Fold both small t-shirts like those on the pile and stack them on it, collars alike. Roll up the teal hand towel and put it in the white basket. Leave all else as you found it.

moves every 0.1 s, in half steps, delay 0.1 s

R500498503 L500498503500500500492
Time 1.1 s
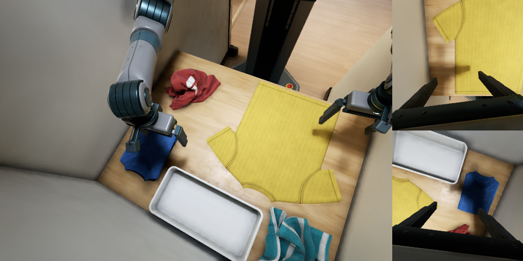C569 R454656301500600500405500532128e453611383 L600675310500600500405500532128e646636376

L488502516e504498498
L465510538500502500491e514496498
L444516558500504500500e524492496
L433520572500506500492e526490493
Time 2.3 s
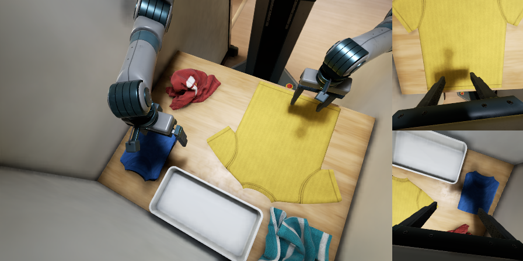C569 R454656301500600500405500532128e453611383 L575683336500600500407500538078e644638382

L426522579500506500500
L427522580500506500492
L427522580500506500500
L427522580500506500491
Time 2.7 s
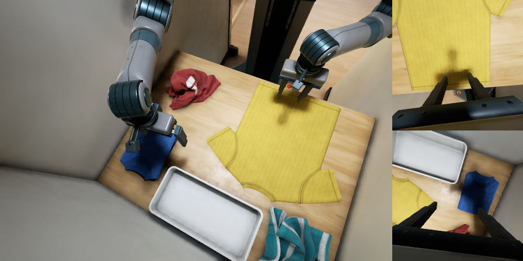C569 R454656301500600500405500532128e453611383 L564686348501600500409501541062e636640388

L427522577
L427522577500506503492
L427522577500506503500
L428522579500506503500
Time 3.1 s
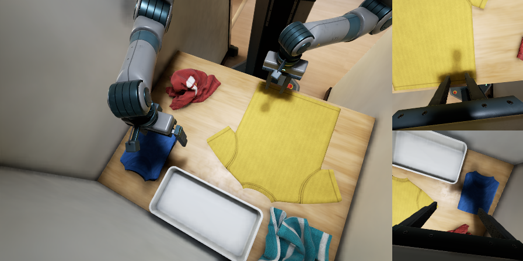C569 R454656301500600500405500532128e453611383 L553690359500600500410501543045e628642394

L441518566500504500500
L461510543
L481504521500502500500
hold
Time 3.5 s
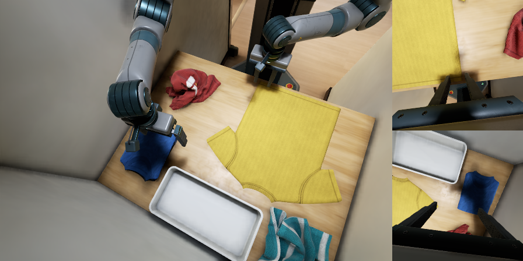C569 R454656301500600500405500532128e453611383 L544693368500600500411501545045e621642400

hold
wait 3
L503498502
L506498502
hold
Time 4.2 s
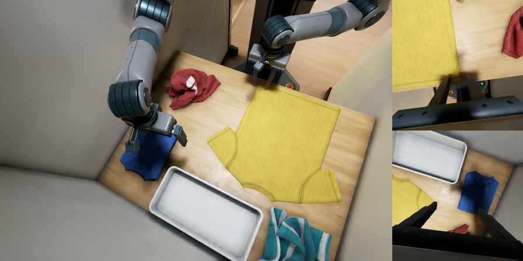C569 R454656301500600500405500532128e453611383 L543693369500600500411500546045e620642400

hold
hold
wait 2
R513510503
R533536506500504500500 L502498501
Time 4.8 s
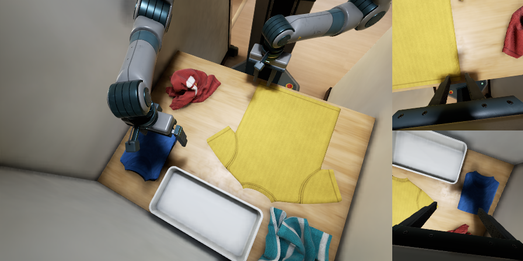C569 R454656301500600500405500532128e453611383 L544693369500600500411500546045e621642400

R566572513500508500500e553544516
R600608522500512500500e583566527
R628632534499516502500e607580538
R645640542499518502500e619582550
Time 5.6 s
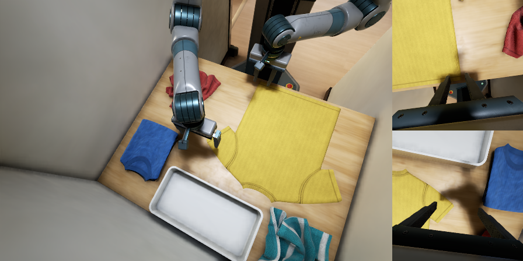C569 R482685309500600500410500543128e477628393 L544692369500600500411500546045e621642400

hold
hold
hold
hold
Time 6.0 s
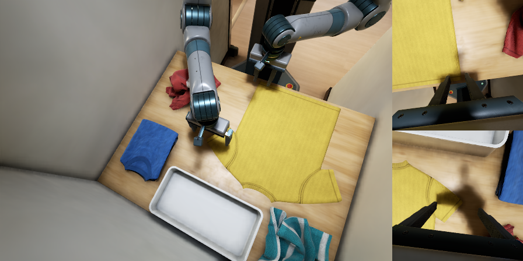C569 R490692312500600500411500546128e483631396 L544693369500600500411500546045e621642400

hold
hold
R502498504
R502496504
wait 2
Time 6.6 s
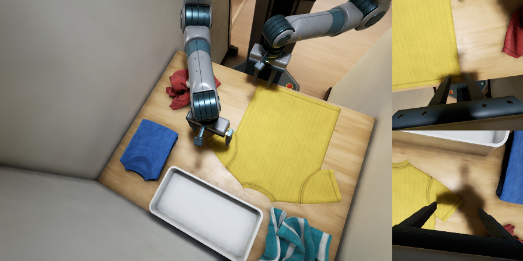C569 R490692312500600500411500546128e483631397 L544693369500600500411500546045e621642400

hold
R502500501500500500471 L502500501
R502508501 L502508501
R502520501500500500460 L502518504
R503528502500500500475 L502524504
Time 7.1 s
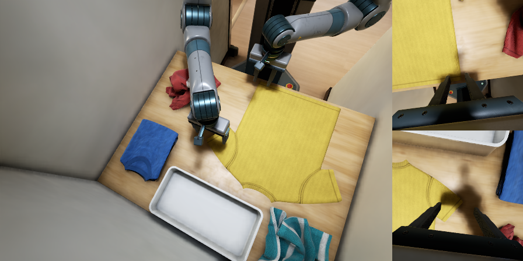C569 R490692312500600500411500546102e483631397 L544693369500600500411500546045e621642400

R503532502500500500480 L502526504
R502528501 L500524503
R502526501499500502494 L502522501
R500522503 L502520501
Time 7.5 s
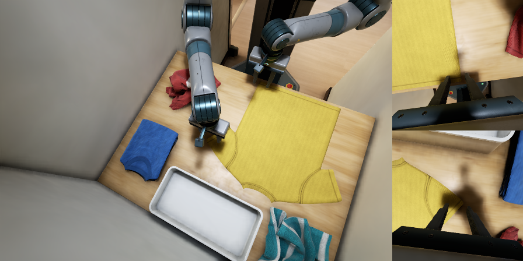C569 R490696312500600500411500546056e483632397 L544697369500600500411500546045e621642401

R500518503 L502516501
R500514503500500500500 L500512503
R500510500 L500510503
R500508500 L500508503
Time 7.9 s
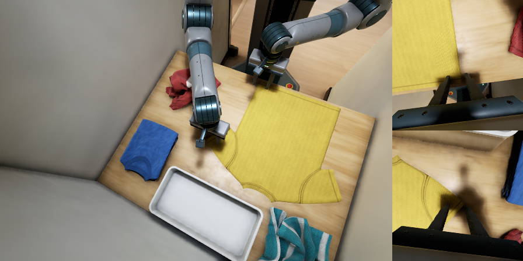C569 R490700312500600500411500546050e484632397 L544700369500600500411500546045e622642401

R500504500 L502506501
R502504501 L502504501
L502504501
hold
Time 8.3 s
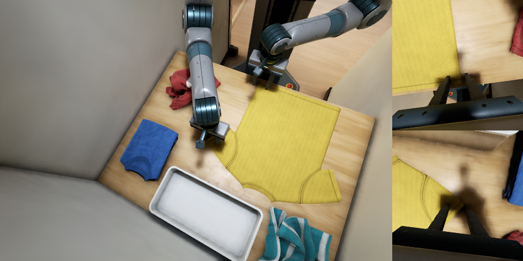C569 R490701312500600500411500546050e484632397 L544701370500600500411500546045e622642401

hold
hold
R502502501500500500493 L502502501500500500494
hold
hold
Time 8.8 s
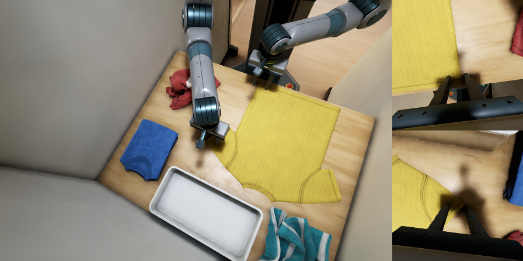C569 R490701312500600500411500546048e484632397 L544701370500600500411501546039e622642401

hold
hold
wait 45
R500502503502500501490 L502502501502500501493
R500502503502500501490
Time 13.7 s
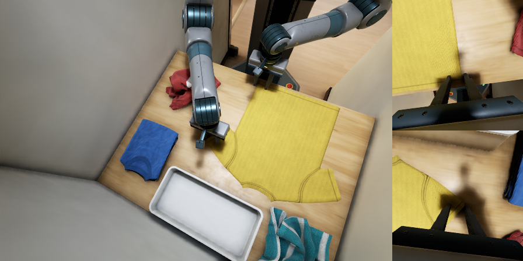C569 R490701312501600500411501545042e484632397 L544701370501600500411501546039e622642401

hold
hold
hold
R499502504499500502495 L499502502500500500493
hold
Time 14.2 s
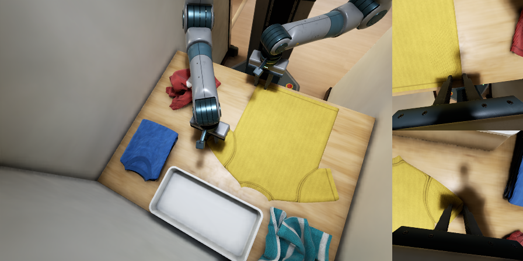C569 R490701312501600500411500545033e484632397 L544701370500600500411500546032e622642401

hold
hold
R499502502
R499502502502502501492 L500502503499500502493
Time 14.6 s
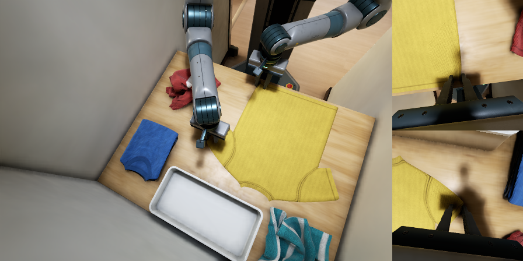C569 R490701312500600499411501545028e484632397 L544701369501600500411501546025e622642401

hold
hold
hold
hold
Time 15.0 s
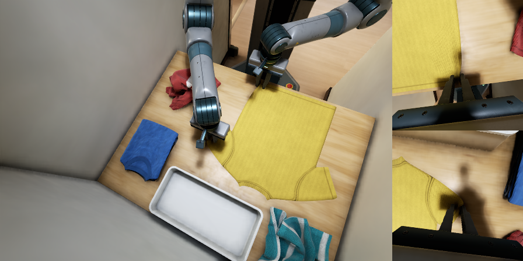C569 R490701312500600500411500546020e484632397 L544701370500600499411501546018e622642402

R499502502500500500493 L502500501502500501494
Le502500491
hold
hold
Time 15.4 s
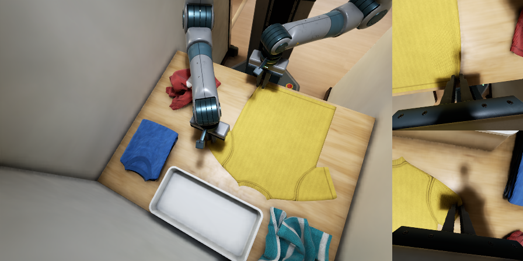C569 R490701312501600500411501546014e484632397 L544701370500600500411500546012e622642401

hold
hold
R499502504502500501495 L500502503500500500495
hold
hold
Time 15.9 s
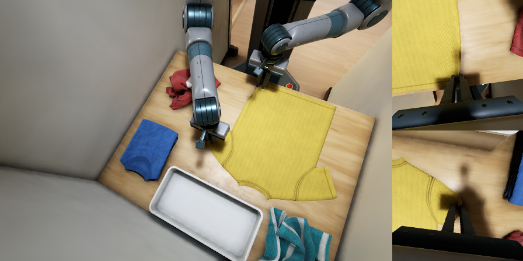C569 R490701312501600500411501546012e484632397 L544701370500600500411500546008e623642401

hold
R500502503500500500495
hold
hold
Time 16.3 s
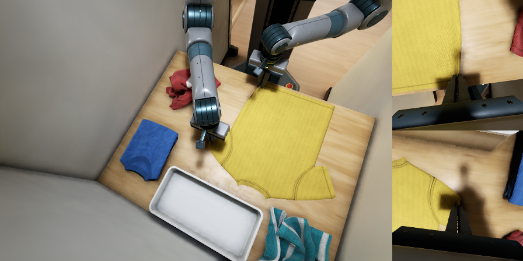C569 R490701312500600500411500546003e484632397 L544701370500600500411500546006e623642401

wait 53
R496496505 L499498502
R493492505 L496494505
R489490507 L492490507
R488488509 L488490509500500500495
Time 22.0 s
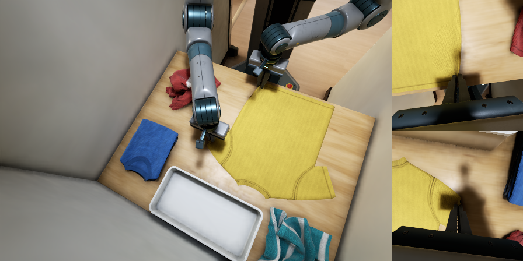C569 R490701312501600500411500546003e484632397 L544701370500600500411500546006e622642401

R484490510 L484492510
R483490512 L480494512
R476494514 L476494514
R472494516 L472496516
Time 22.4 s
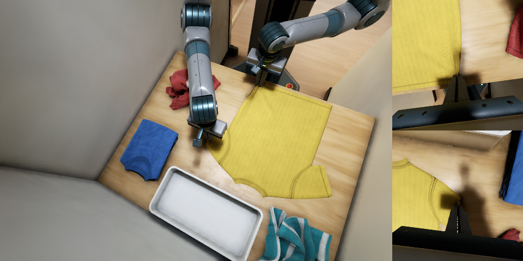C569 R488699314500600500411500546003e483632398 L542700371500600500411500546003e620642401

R465494518 L467496520
R463494522 L463496522
R457496525 L459498524
R453496527 L452496526
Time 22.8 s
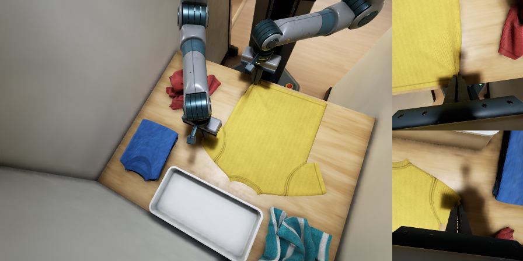C569 R483699316501600500411501546003e480632401 L537699373500600500411500546003e616642402

R449498529 L448498528
R449498529 L448498528
R460498522 L460498522
hold
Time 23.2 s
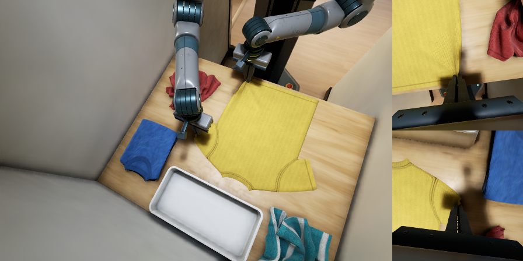C569 R475698320501600500411500546003e475633405 L529699377500600500411500546003e609642404

hold
hold
hold
hold
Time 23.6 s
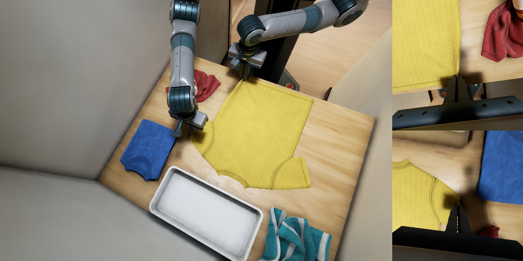C569 R472698321501600500411501546003e473632406 L526699379500600500411500546003e606642405

R502486501500500503500 L502496501500500503500
R503476500499500504500 L502492501502500504500
R506464499499500507500 L504490501504500508500
R510458497499498507500 L506486499505500509500
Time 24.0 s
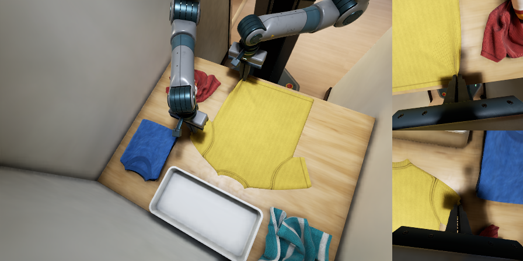C569 R472697321500600500411500546003e473632406 L526698379499600500411499546003e607642405

R515452494501498508500 L508486499506500512500
R520448490500500510500 L508484499506500512500
R527444488500500510500 L510484497506500512500
R532444485500500510500 L511482496507500513500
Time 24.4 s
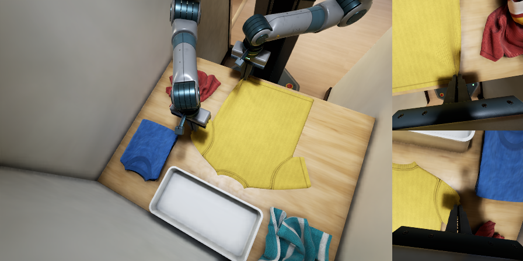C569 R474691321496600500411496546003e474632405 L527697378494600503411493546003e610642405

R542444482500500510500 L515482494507500513500
R550446478501500511500 L519482492508500516500e540502491
R559448473500500513500 L522482492508500516500
R566450468500498513500 L523484490508500516500
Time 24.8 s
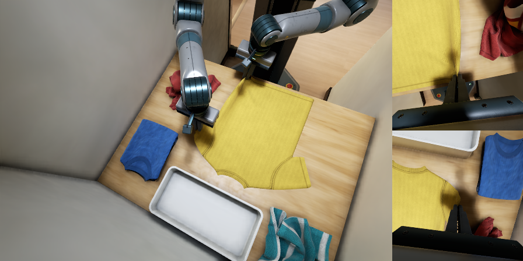C569 R479683318490600500411492546003e477632401 L528694378487599507412485545003e614642405

R574456464500498513500 L526486490509500517500
R578464462500498513500 L527488488509500517500
R583472459500500513500 L530490488509500517500
R587478457499500512500 L531490486509500517500
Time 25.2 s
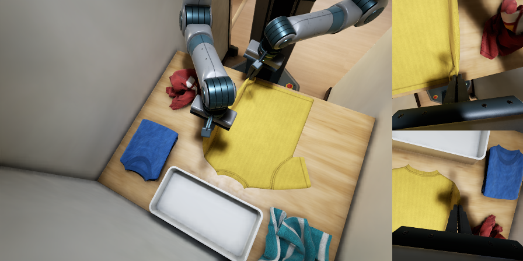C569 R490676313484599500412485545003e484630393 L532692376478597511414476544003e622642405

R589488455499498512500 L531492486509500517500
R586494458499498512500 L530496485508500516500
R565498469 L520496490506500512500
L514498495
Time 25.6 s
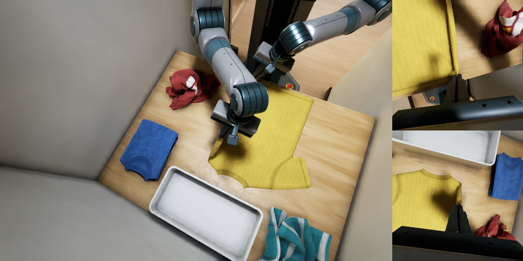C569 R503674306477597500413480545003e494627385 L537691373470594516416466543003e630642404

R515500494
hold
hold
hold
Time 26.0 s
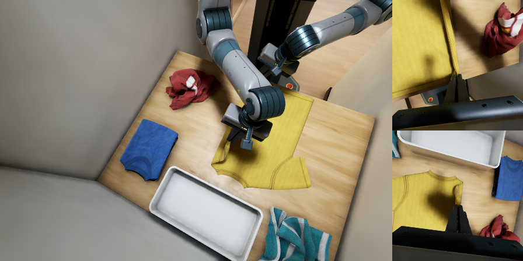C569 R508674303475597499413478545003e497626383 L538691373467593517417463543003e632642404

hold
hold
hold
hold
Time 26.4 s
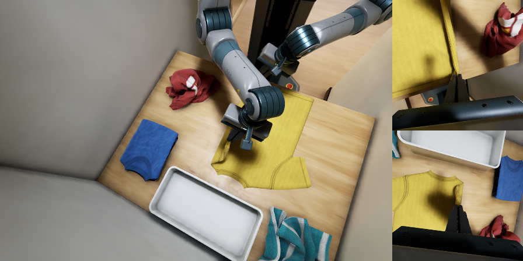C569 R508674303476597499413479545003e497626383 L538691373467593517417463543003e632642404

hold
Re482492491
Re458484482
Re436474475
R499498502e425468469
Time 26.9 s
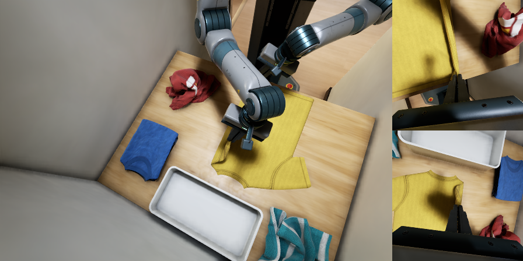C569 R508674303475597499413478544003e496626382 L538691373467593517417463543003e632641404

R499498502500500500500e423462465
Re423458462
Re426452462
Re430448460
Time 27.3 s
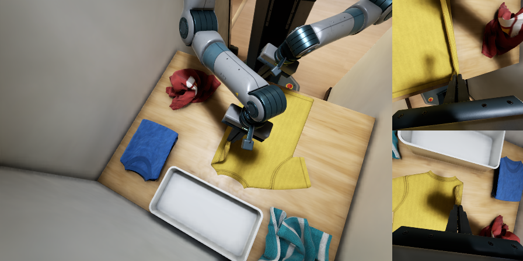C569 R508674303475597499413478544003e484621377 L538691373467593517417463543003e632641404

Re434444458
Re438440456
R502498504e445436454
R519504495502500501500e478440447 L507500498502500504500
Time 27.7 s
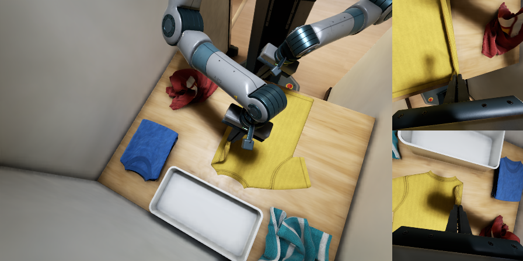C569 R508674303474597499413478544003e474613372 L538691373467593517417463543003e633641404

R543512480501500506500e523454444 L515502494504500511500
R562522470501500508500 L522504492506500515500
R573528465501498511500 L526506490509500517500
R570534466500498513500 L524508488509500517500
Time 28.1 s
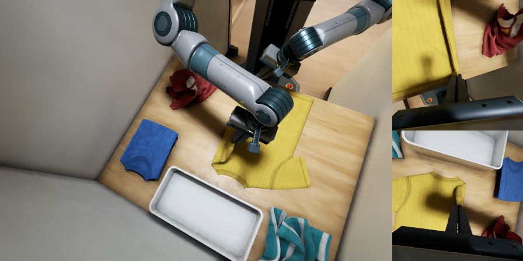C569 R512676301473596499414476544003e473605364 L540691372464592518419460542003e636641404

R563540471499498512500 L523510490508500516500
R554544474499498512500 L518510494508500516500
R544548479499498512500 L515512494506500515500
R536548483497498510500 L511512496507500513500
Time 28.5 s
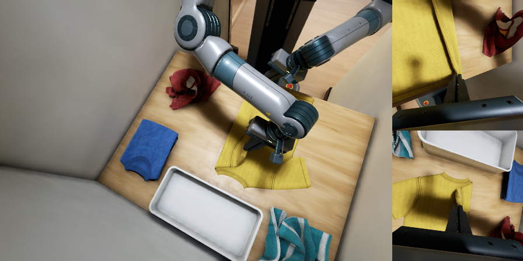C569 R522682296467594500415470544003e489605359 L543693370456587523423451540003e642640404

R531548486498498509500 L509512495507498513500
R523548490498498509500 L508512496506498512500
R518546494499498507500 L506512499506500512500
R511542496499498507500 L503512500504500511500
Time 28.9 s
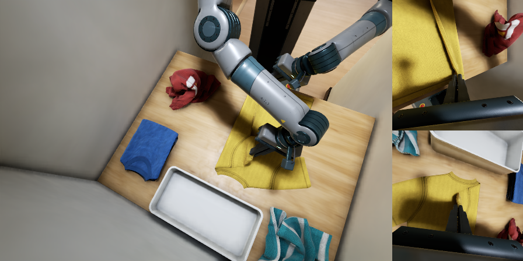C569 R528689293462592499417466543003e501604357 L545695369450583526426444538003e646639404

R506538499499498507500 L502510501505500509500
R502528501
L499504502502500504500
hold
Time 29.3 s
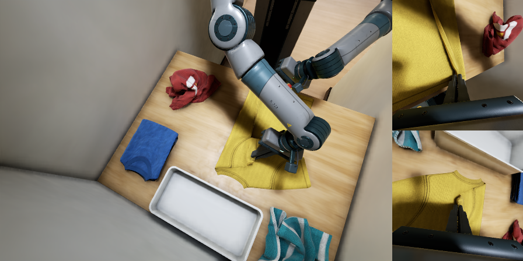C569 R529696292458591499418463542003e510604357 L546697369446580528429439536003e648638404

hold
hold
hold
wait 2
R498498503 L496498505
